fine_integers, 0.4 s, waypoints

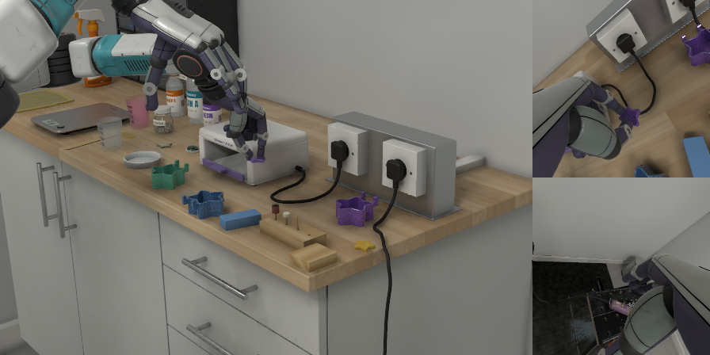R 497 1 342, 0 0 -100, 100 0 0, 93, tips 15 -10 122, 21 103 119, 4 105 123, -13 105 119, -28 101 98. L 476 486 108, -7 -9 -99, -61 -78 11, 0, tips 23 -53 116, 21 -84 123, 7 -36 87, -9 -32 81, -18 -32 72. Camera 720 -1047 627, -12 93 -34, 99 12 -3
49728,69,34167,-22212,-22213,12,9310,1482,-972,12204,2128,10338,11906,394,10507,12291,-1256,10536,11947,-2838,10149,9843,47639,48614,10759,28694,-9856,-535,0,2261,-5287,11581,2103,-8417,12259,659,-3643,8710,-910,-3180,8095,-1798,-3209,7174

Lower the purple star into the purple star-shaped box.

49706,-36,34154,-22212,-22212,14,9310,1481,-970,12204,2128,10337,11907,393,10506,12291,-1256,10535,11947,-2838,10148,9843,52884,47030,10055,28584,-8561,-690,0,2269,-5524,11451,2069,-8133,12272,636,-3638,8788,-916,-3174,8077,-1754,-3218,7179
